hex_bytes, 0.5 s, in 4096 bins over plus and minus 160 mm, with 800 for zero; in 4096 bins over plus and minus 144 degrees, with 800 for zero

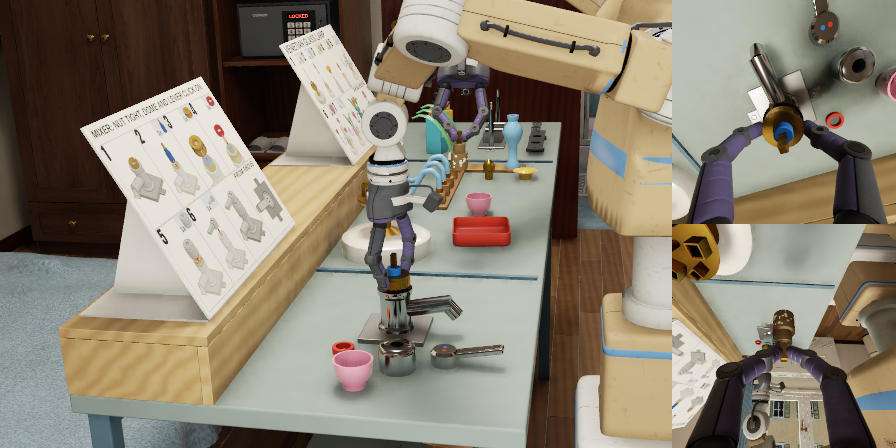R 198 347 1591, -14 82 -56, 97 0 -24, 1, tips 0 -9 145, 0 8 146. L 60 496 1307, 2 100 0, -56 1 -83, 40, tips 0 27 145, 0 -29 146. Base. Camera 589, -2 30 95, 100 5 0

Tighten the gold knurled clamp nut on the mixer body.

8048027FD800800800FFF8008008008008008008018007FF7EF808B8ACD4800800800800800800800800800
